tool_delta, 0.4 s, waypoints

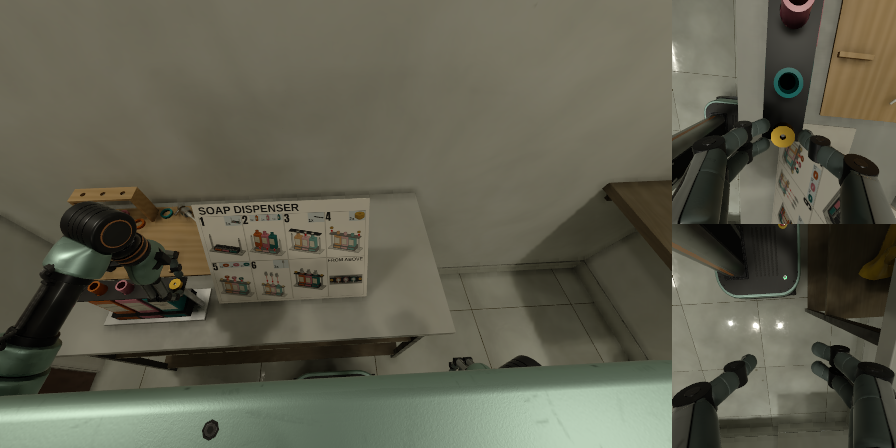R 299 727 21, 0 100 0, -5 0 100, 59, tips 0 -39 145, 12 38 146, -12 38 146. L -376 582 229, 0 100 -1, -10 1 100, 30, tips 0 24 146, 12 -23 147, -12 -23 147. Base. Camera 1545, 0 83 56, 100 0 0

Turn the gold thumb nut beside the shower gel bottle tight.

R500500500500500500501t500500500i500501500m500501500 L502500499500500399501t500500500i500500500m500500500 B500500500
